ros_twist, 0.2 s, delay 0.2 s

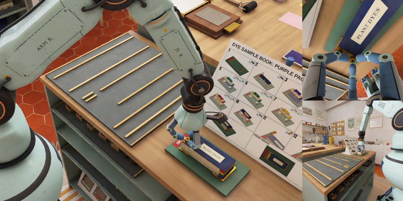R 405 -267 58, 0 0 -100, -100 -7 0, 21, tips 0 -18 132, 16 9 132, -16 9 132. Base. Camera -174 -639 880, 53 48 -70, 70 -72 3

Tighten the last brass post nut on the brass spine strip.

twist: {linear: {x: 0.001, y: 0.001, z: 0.004}, angular: {x: -0.01, y: 0.00, z: 1.97}}
gripper: {position: 0.022}
thumb: {thumb_x: 0.000, thumb_y: 0.000, thumb_z: 0.000}
index: {index_x: 0.000, index_y: 0.000, index_z: 0.000}
middle: {middle_x: 0.000, middle_y: 0.000, middle_z: 0.000}
cmd_vel: {linear: {x: 0.000, y: 0.000}, angular: {z: 0.00}}
